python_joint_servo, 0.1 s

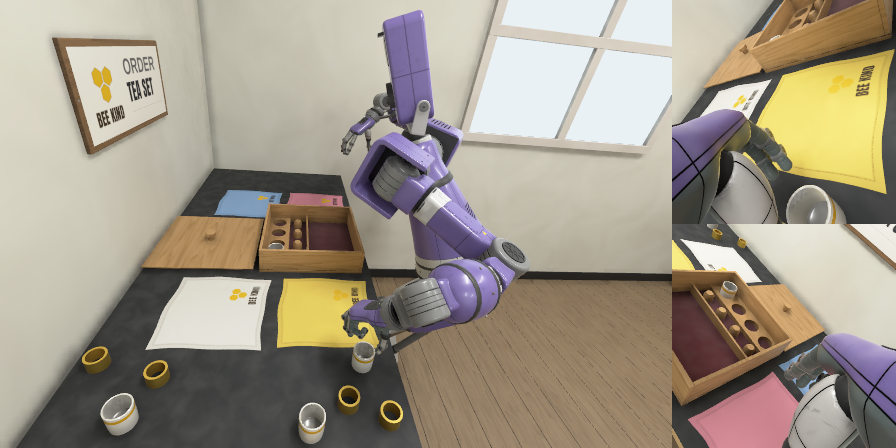R joints 40 87 13 127 114 -76 -17, 365 -260 283, 0 0 -100, 53 85 0, 96, tips 15 -12 123, 21 106 124, 4 106 125, -13 107 122. L joints -40 4 87 117 106 -88 -74, -1 464 90, 0 0 -100, -96 27 0, 57, tips 15 -11 125, 24 -83 126, 6 -83 125, -10 -40 66. Torso joints 408. Base. Camera -116 945 648, 36 -79 -49, -88 -46 10
right.servo_j([0.702, 1.516, 0.219, 2.221, 1.996, -1.329, -0.305])
right.gripper.move(0.096)
right.move_thumb(0.015, -0.012, 0.123)
right.move_index(0.021, 0.106, 0.124)
right.move_middle(0.004, 0.106, 0.125)
right.move_ring(-0.013, 0.107, 0.122)
left.servo_j([-0.706, 0.070, 1.512, 2.037, 1.842, -1.531, -1.289])
left.gripper.move(0.057)
left.move_thumb(0.015, -0.011, 0.125)
left.move_index(0.024, -0.083, 0.126)
left.move_middle(0.006, -0.083, 0.125)
left.move_ring(-0.010, -0.040, 0.066)
torso.move(0.408)
base.move(0.000, 0.000, 0.000)

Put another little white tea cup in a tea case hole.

left.servo_j([-0.699, 0.060, 1.502, 2.038, 1.830, -1.523, -1.292])
left.gripper.move(0.065)
left.move_thumb(0.015, -0.007, 0.125)
left.move_index(0.024, -0.087, 0.126)
left.move_middle(0.006, -0.087, 0.125)
